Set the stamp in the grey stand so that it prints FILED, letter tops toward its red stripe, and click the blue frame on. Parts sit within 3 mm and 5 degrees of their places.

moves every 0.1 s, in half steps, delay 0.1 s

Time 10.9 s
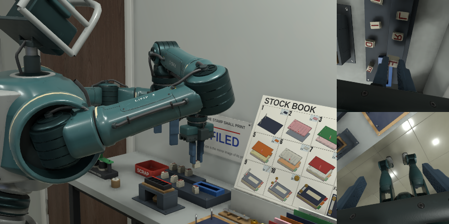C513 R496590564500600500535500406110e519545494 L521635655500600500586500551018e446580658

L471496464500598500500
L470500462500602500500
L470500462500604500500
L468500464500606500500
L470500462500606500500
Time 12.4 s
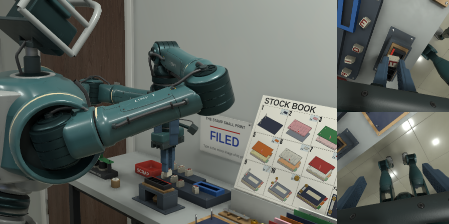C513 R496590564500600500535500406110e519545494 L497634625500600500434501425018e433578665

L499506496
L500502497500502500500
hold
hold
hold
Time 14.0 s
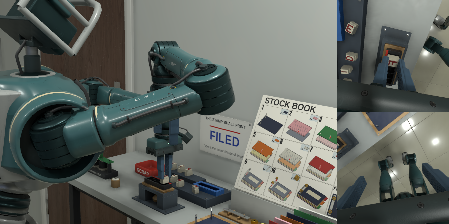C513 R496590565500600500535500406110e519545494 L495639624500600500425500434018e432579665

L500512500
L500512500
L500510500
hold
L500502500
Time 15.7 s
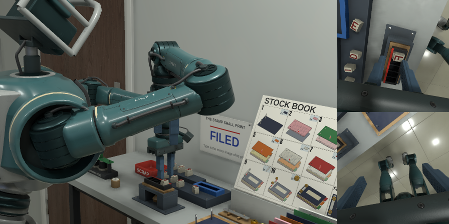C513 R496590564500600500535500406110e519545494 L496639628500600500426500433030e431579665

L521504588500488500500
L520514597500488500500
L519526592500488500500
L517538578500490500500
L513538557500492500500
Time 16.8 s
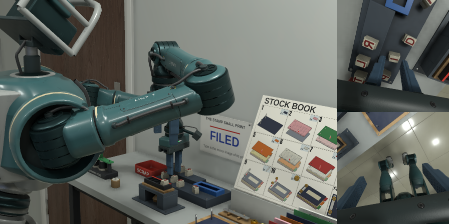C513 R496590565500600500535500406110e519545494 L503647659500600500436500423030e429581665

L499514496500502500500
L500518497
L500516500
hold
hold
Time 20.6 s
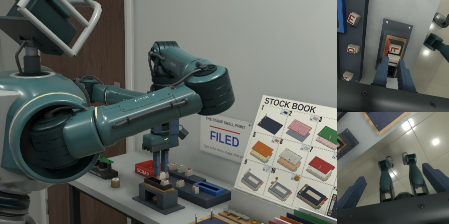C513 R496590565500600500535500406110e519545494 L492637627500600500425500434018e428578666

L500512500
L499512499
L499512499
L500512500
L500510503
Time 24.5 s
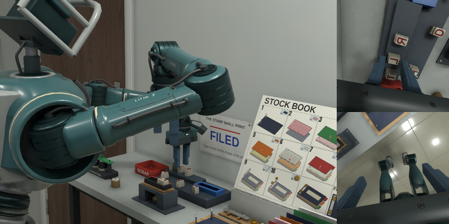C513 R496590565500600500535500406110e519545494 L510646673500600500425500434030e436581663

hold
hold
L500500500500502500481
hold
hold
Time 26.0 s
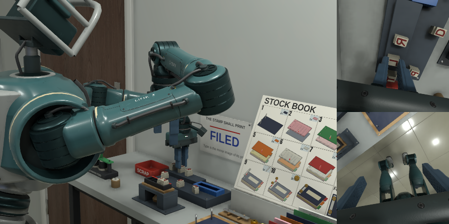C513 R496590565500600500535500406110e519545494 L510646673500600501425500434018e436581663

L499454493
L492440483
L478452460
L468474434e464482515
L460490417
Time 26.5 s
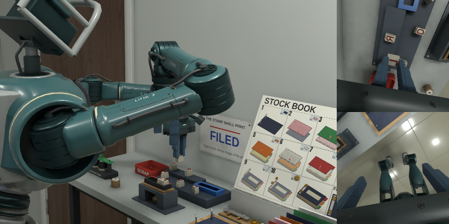C513 R496590565500600500535500406110e519545494 L506635666500600501425501434018e432577665

L454496406
L450500401
L453502401
L458502410
L464502424
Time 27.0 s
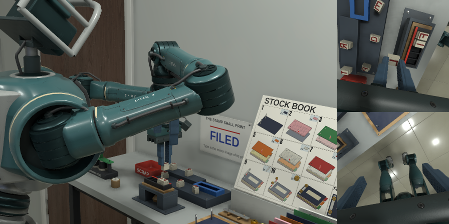C513 R496590565500600500535500406110e519545494 L494634640500600501424501434018e424576668

L474506450
L486508474
L496506490
L500502497499500499500
hold
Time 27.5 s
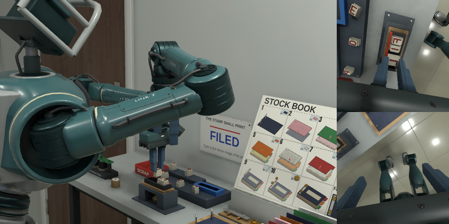C513 R496590565500600500535500406110e519545494 L489635630500600500425500434018e424577668

hold
hold
L500502500
L500504500
L500508500
L500512500
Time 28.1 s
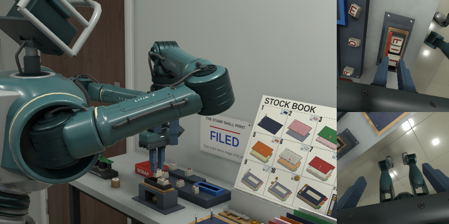C513 R496590565500600500535500406110e519545494 L489636630500600500425500434018e423577668

L500512500
L500512500
L500512500
L500512500
L500510500
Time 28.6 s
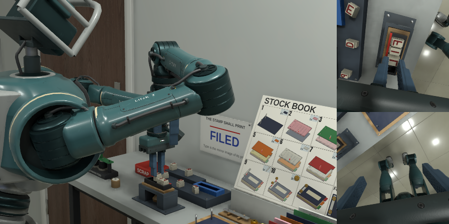C513 R496590565500600500535500406110e519545494 L489639630500600500425500434018e423578667

L500510500
L500512500
L500512500
hold
L500504500
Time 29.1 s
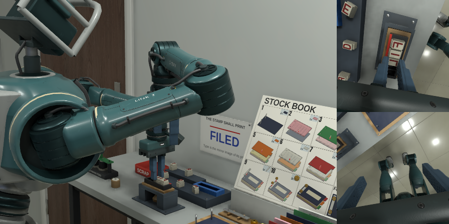C513 R496590565500600500535500406110e519545494 L489642630500600500425500434018e423579667

hold
hold
L500500500
hold
hold
hold
L500500500500500500512
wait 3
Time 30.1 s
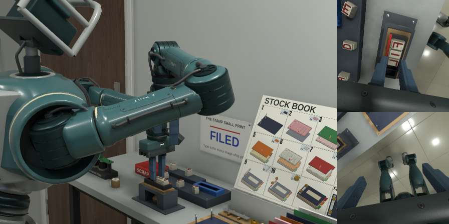C513 R496590565500600500535500406110e519545494 L489642630500600500425500434028e424579667

hold
L501494501
L504486502500496500500
L517482503500480500500
L534484504500462500500
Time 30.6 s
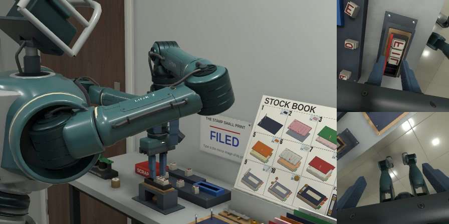C513 R496590565500600500535500406110e519545494 L490640631500600500427500432030e424579667

L555490506500438500500
L572498506500418500500
L582510508500408500500
L583522509500406500500
L573534507500416500500
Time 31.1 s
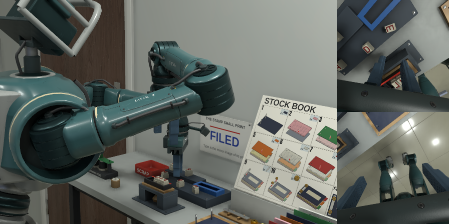C513 R496590565500600500535500406110e519545494 L508640633500600500488500401030e437581663

L561540506500430500500
L541534505501452499500
L521520505501476499500
L507510502
hold
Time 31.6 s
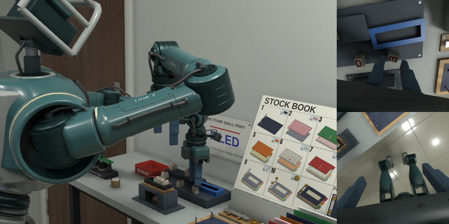C513 R496590565500600500535500406110e519545494 L520647634500600500535500406030e448585655

L500500500500500500500
hold
L500500500
L499506501
L497512503
L499516501
L500514500
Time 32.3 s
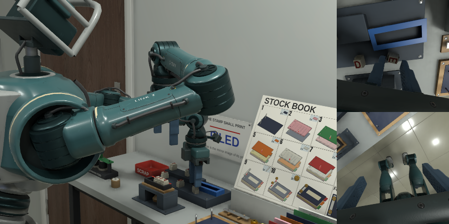C513 R496590565500600500535500406110e519545494 L520649634500600500535500406030e448586655

L500508500
hold
hold
L500500500500498500481
hold
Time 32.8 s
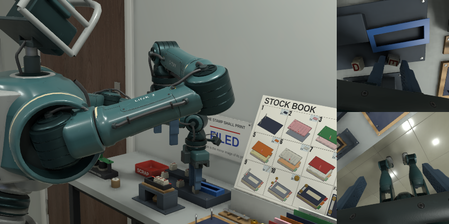C513 R496590565500600500535500406110e519545494 L520651634500600500535500406030e448587655

hold
hold
hold
L500500500500500500493
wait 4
L500492500
L497478500500502500500
L489452500499512499500
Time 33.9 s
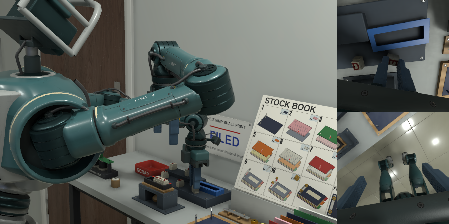C513 R496590565500600500535500406110e519545494 L520650634500600500536500407018e448586655

L476432501499528499500e480464522
L450434500500554500500
L426450498501578501500
L408474499501594501500
L402492499500600500500
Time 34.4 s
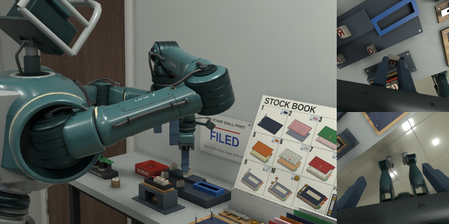C513 R496590564500600500535500406110e519545494 L509635634500600500497500400018e439579662

L410500498500594500500
L425502500500580503500
L450506500500554503500
L475510499499528501500
L490506498500510500500
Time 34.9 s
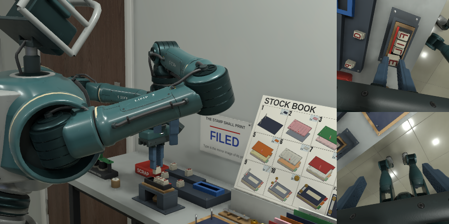C513 R496590565500600500535500406110e519545494 L487634634500600500428500431018e420577668

L497502500
hold
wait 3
L500502500
L500508500500502500500
L500512500
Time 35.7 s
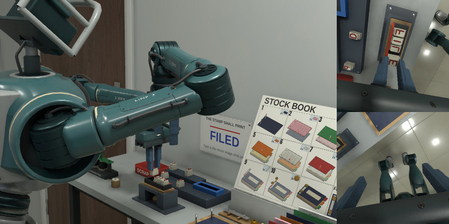C513 R496590565500600500535500406110e519545494 L486635634500600500425500434018e419577668

L500512500
L500510500
L501510499
L501512499
L500512500
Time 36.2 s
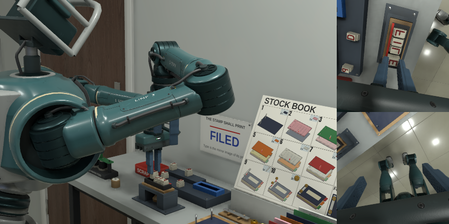C513 R496590565500600500535500406110e519545494 L486638634500600500424500435018e419578668

L500510500
L499512501
L499512501
L499510501
L499506501
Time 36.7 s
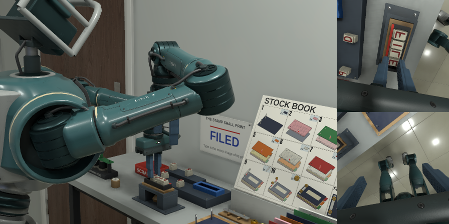C513 R496590564500600500535500406110e519545494 L486642633501600500424500435018e419579668

hold
hold
L500500500500500500500
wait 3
L500500500500500500512
hold
hold
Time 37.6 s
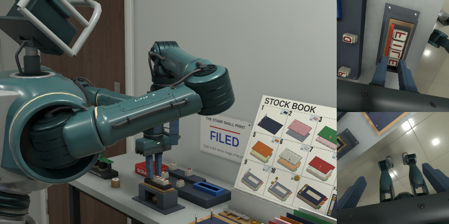C513 R496590565500600500535500406110e519545494 L486642633501600500424500435026e419579668

hold
hold
L501492501500496500500
L500484503501490501500
L506482506501470501500
L515486507500444500500
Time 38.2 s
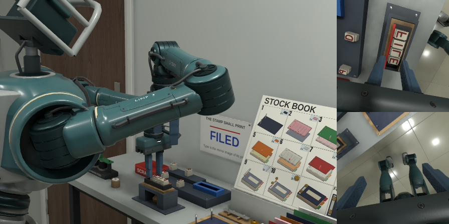C513 R496590565500600500535500406110e519545494 L486640634500600500427500432030e419579668

L522492512500420500500
L524498516500404500500
L525500515499396499500
L525502515499394499500
L526502516500394500500e516500496
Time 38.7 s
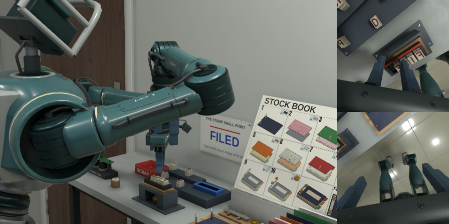C513 R496590565500600500535500406110e519545494 L492638637500600500495500400030e423580667

L526500516500394500500
L526498516500394500500
L526500516500392500500
L526502516500392500500
L526502516500394500500
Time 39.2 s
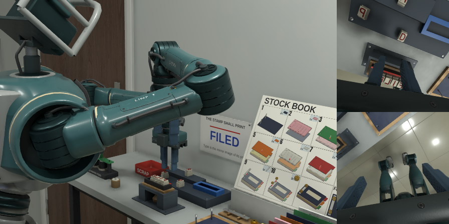C513 R496590565500600500535500406110e519545494 L499638642500600500582500443030e428581666

L526506516500394500500
L526516516500394500500e520504492
L522530515500404500500
L520540512500418500500
L513536507500444500500
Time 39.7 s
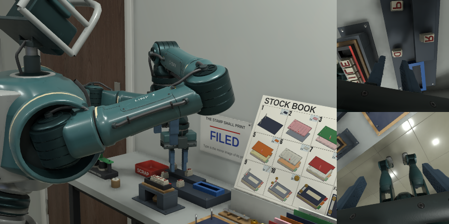C513 R496590565500600500535500406110e519545494 L507642646500600500593500538030e433584663

L507522504501470499500
L504510502
L500504500500498500500
hold
hold
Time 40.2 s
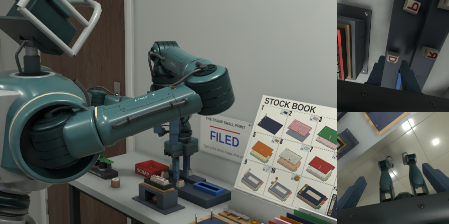C513 R496590565500600500535500406110e519545494 L509647647500600500578500562030e435586662

L500506500
L500512500500502500500
L500516500
L500514500
L500510500
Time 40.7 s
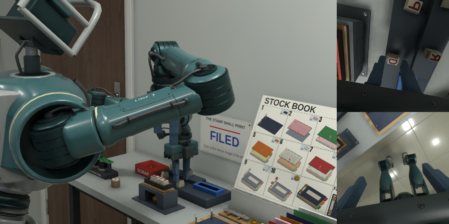C513 R496590565500600500535500406110e519545494 L509650647500600500579500562030e435587662

hold
hold
L500500500500500500481
hold
hold
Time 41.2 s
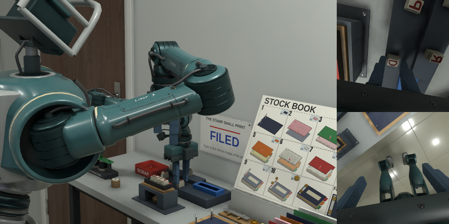C513 R496590565500600500535500406110e519545494 L509651647500600500579500562023e435588662

hold
hold
L499500499500502500493
hold
hold
hold
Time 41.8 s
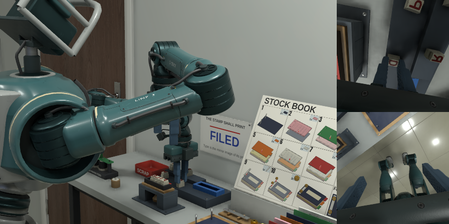C513 R496590565500600500535500406110e519545494 L508651647500600500579500561018e435588662

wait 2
L501490501
L500478500500502500500
L496456498500512500500
L492436497500528500500
L486434494500554500500
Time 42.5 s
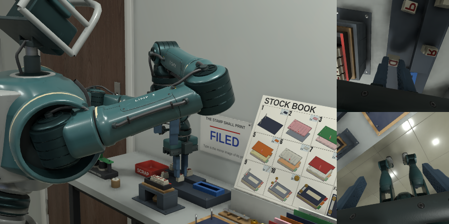C513 R496590565500600500535500406110e519545494 L508644647500600500583500555018e434586662

L480446491501576501500
L475470491501590501500
L472488488500596500500
L472498488500600500500
L472500488500602500500
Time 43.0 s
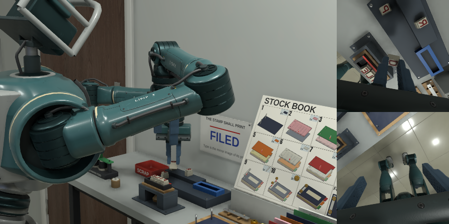C513 R496590565500600500535500406110e519545494 L501634644500600500598500480018e430581665

L472500488499600501500
L472500488499600501500
L472502488500600500500e477488508
L472502491500600500500
L473498489500600500500
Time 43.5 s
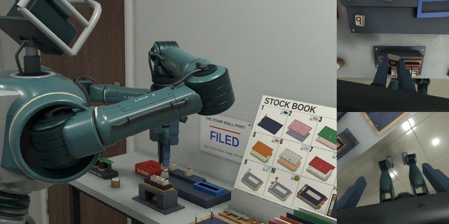C513 R496590565500600500535500406110e519545494 L493634641500600500539500408018e424579667

L472500488501602501500
L472500488501600501500
L473500489500598500500
L475500491500588500500
L479500492500572500500
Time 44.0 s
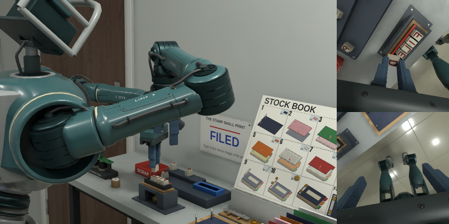C513 R496590565500600500535500406110e519545494 L486634638500600500449500414018e418578669

L487504495499548501500
L494506497499524501500
L499506499500510500500
hold
hold
